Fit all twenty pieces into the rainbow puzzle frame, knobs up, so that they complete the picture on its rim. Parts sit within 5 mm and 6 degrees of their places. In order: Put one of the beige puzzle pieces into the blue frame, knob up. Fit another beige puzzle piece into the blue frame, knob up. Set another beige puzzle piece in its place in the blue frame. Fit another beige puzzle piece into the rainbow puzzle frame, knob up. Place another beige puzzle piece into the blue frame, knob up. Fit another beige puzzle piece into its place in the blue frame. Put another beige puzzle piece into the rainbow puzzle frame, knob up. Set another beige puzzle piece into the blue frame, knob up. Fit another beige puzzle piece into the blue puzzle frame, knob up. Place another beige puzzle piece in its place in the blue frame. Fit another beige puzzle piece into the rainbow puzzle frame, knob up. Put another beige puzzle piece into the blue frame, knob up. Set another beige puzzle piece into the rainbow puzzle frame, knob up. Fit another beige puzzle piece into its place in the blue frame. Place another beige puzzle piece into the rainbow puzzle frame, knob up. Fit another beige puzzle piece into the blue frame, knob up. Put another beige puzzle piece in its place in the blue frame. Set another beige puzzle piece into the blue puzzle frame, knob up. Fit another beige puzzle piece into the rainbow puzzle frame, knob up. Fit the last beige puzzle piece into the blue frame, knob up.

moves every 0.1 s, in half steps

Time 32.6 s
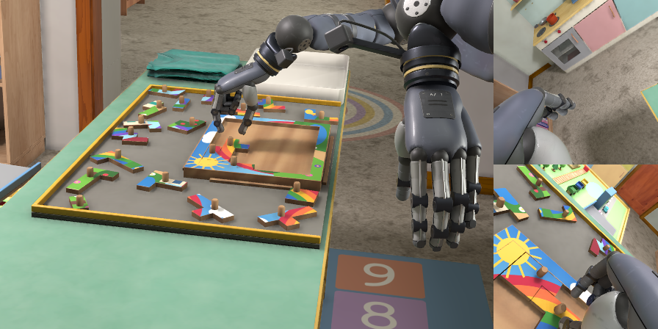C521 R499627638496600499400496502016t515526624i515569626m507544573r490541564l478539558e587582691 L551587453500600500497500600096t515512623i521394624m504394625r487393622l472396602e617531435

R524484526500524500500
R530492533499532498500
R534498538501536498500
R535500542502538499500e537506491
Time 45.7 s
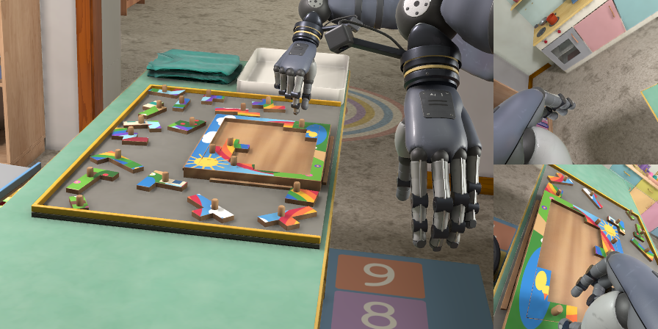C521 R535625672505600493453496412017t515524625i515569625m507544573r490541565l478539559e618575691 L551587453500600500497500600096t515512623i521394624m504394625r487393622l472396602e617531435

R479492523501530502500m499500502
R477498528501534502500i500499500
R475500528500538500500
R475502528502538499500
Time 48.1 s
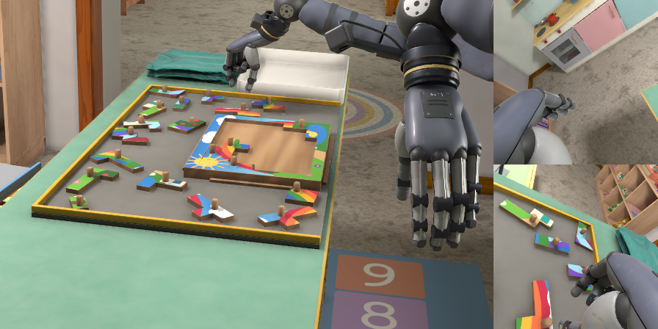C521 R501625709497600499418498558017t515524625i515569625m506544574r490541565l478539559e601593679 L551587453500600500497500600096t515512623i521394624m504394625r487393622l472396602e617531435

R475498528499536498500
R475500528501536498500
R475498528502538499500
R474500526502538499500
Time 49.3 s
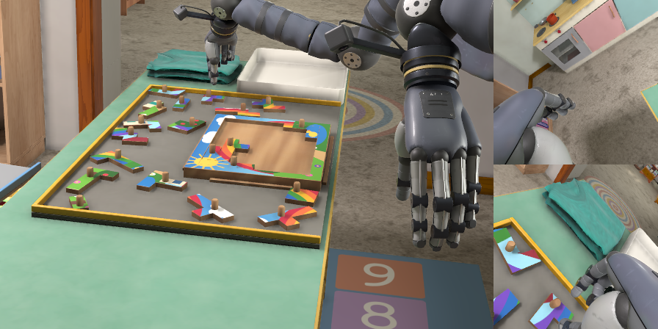C521 R485627727500600500488500599017t515525625i515569625m506544574r490541565l478539559e564593673 L551587453500600500497500600096t515512623i521394624m504394625r487393622l472396602e617531435

R486522517500522500500
R492518509500512500500
R497508503502506499500
hold
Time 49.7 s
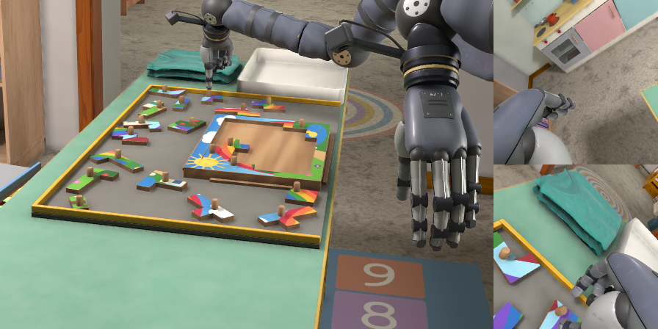C521 R483630729500600500497500600017t515525625i515569625m506544574r490541565l478539559e558591672 L551587453500600500497500600096t515512623i521394624m504394625r487393622l472396602e617531435

R500500500500500500500
hold
R500502500t500505500i499496500
R500512500t500506500i499495500
R502524499t500506500i500495500
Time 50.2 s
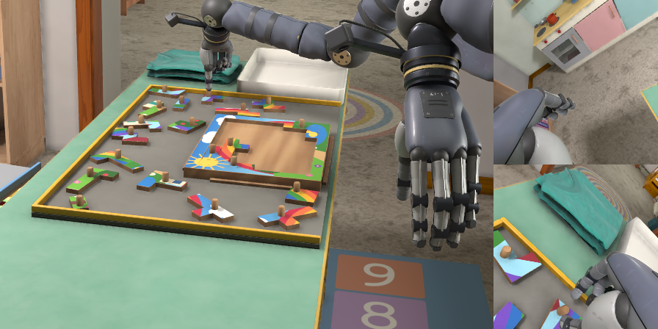C521 R483632729500600500497500600011t515529625i515565626m506544574r490541565l478539559e558591672 L551587453500600500497500600096t515512623i521394624m504394625r487393622l472396602e617531435

R502526499t500505500i501494500e507502502
R500522500t500505500i501494500
R501512502t500505500i500494500
Rt500505500i500494500
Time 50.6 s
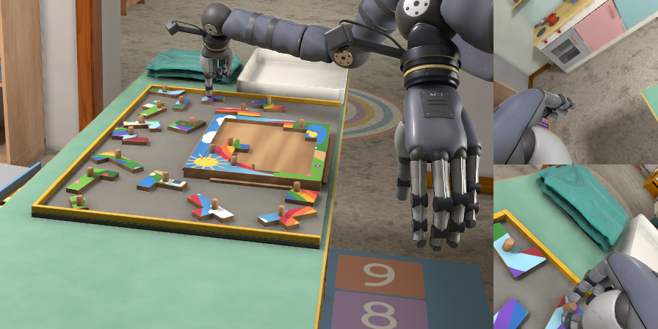C521 R483636729500600500497500600002t515534625i516559626m506544574r490541565l478539559e559592672 L551587453500600500497500600096t515512623i521394624m504394625r487393622l472396602e617531435

Ri500494500
Rt501504498i501495498m500500499
Rm500500497r500500498l501500498
Rr500500497
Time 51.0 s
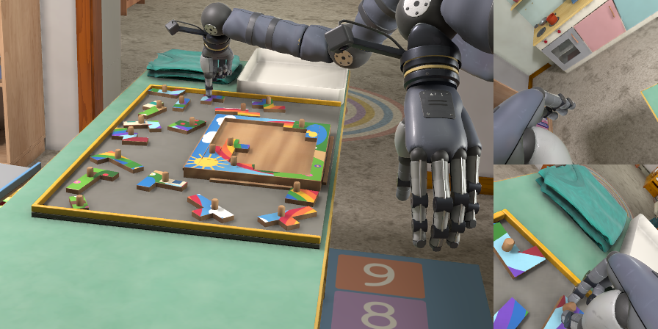C521 R484636729500600500497500600001t515534624i516557625m506544573r490541564l479539558e559592672 L551587453500600500497500600096t515512623i521394624m504394625r487393622l472396602e617531435

R500498500t500504499i500497499m501500497l500500497
R499490498i500498499m500500497r500500498
R499478498m500500498
R501466498500498500500
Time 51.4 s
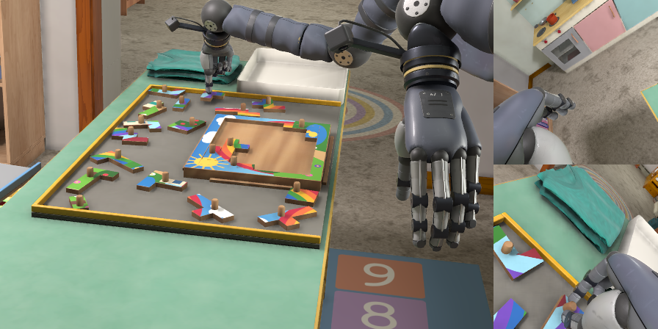C521 R483633728500600500497500600002t515535624i516558625m506544570r490540562l478539556e559592672 L551587453500600500497500600096t515512623i521394624m504394625r487393622l472396602e617531435

R503456495500492500500t500503499
R506456484500484500500
R507460475500476500500l501500501
R511474468500468500500m500500501r500500501
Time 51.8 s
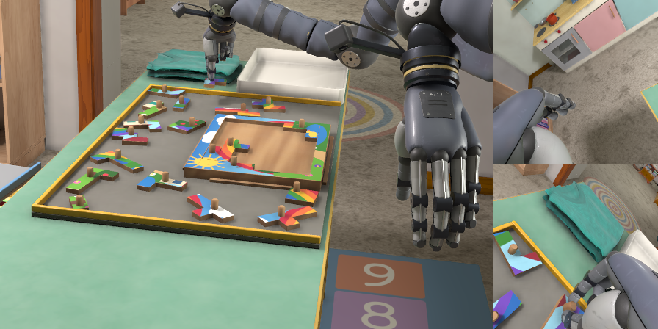C521 R485624724500600500483500598002t515535624i516558625m506544570r490540562l479539556e563592674 L551587453500600500497500600096t515512623i521394624m504394625r487393622l472396602e617531435

R513486465498464501500
R512494463498462501500
R512498463500462500500
R514500461499462498500
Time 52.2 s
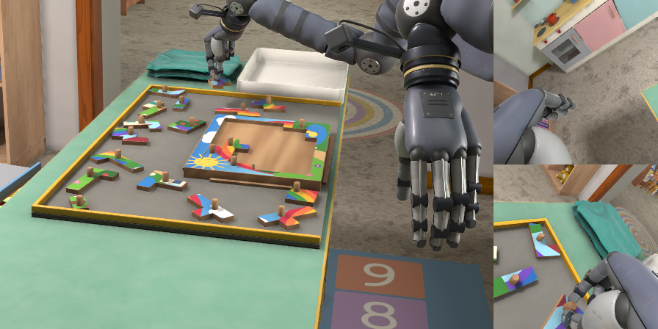C521 R488623716500600500455500589002t515535624i516558625m506544571r490540563l479539557e573595675 L551587453500600500497500600096t515512623i521394624m504394625r487393622l472396602e617531435

R512500463500462500500
R512500463500462500500
R512500463500462500500
R512500463498462501500
